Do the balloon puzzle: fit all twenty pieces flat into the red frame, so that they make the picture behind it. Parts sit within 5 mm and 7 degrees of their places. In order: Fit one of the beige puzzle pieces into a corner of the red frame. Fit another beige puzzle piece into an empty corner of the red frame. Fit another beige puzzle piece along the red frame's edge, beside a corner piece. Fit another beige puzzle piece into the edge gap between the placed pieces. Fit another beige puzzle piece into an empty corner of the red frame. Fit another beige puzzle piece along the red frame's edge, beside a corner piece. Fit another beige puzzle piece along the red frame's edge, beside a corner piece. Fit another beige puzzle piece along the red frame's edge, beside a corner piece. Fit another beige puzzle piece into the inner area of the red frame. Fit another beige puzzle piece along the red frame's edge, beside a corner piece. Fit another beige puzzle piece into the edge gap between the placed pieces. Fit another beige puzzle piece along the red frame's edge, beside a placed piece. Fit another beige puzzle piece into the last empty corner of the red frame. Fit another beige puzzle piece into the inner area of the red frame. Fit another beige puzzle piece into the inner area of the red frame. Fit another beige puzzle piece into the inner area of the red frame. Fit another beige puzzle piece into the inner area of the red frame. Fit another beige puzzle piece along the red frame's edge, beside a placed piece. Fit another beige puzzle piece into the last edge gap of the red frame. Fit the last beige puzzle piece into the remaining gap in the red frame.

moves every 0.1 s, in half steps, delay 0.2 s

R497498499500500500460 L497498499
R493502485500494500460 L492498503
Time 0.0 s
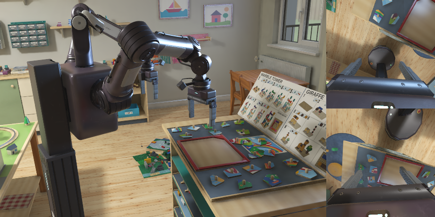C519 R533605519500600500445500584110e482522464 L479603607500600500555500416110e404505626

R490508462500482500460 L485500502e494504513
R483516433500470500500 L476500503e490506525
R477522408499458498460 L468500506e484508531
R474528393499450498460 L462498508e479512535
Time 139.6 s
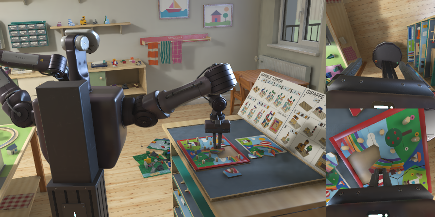C519 R556658567500600500400500506011e546559499 L391618572500600500600500495110e320536543

R493508497
R491506496500500500513
hold
hold
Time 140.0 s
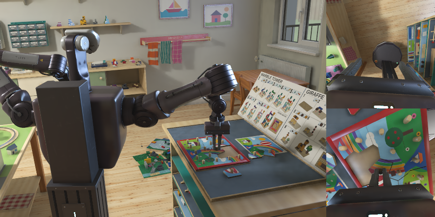C519 R555660567500600500400500506011e546560500 L391618572500600500600500495110e320536543

hold
R496500498
hold
hold
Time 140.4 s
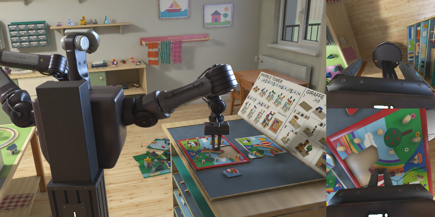C519 R555660567500600500400500506024e546560500 L391618572500600500600500495110e320536543

hold
R499476498
R498460494
R503466475
R507482448500498500500
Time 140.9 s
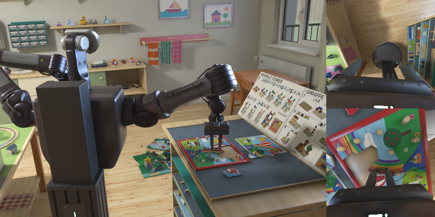C519 R555657567500600500400500506024e545559498 L391618572500600500600500495110e320536543

R516492417500496500500
R519498393500496500500
R519498381500496500500
R519498381500494500500
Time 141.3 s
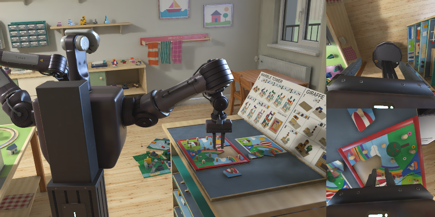C519 R558654553500600500400500504024e537551486 L391618572500600500600500495110e320536543

R518498394e449494435
R516498407500496500500e457504444
R511500429e468504461
R508500452e485524462
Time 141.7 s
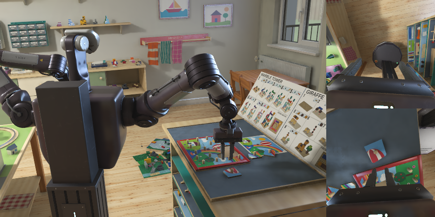C519 R562654529500600500400500501024e524548472 L391618572500600500600500495110e320536543

R504506476e500530474
R499514491e507516493
R498512497e507504503
R498508501e506504501
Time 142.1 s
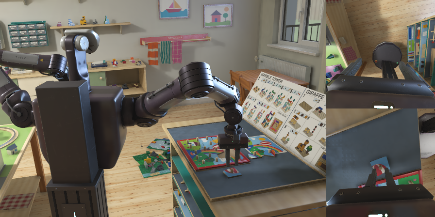C519 R564655520500600500400500500024e523553467 L391618572500600500600500495110e320536543

hold
R499498498500498500500
hold
hold
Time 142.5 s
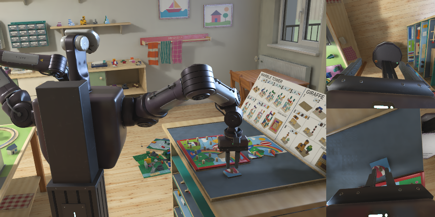C519 R564657520500600500400500500024e524553467 L391618572500600500600500495110e320536543

R497512499
R497524499500500500495
R499522498
R498512497
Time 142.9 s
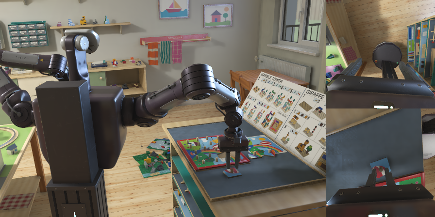C519 R563659520500600500400500499024e525554468 L391618572500600500600500495110e320536543

hold
hold
hold
R499500498502500499481
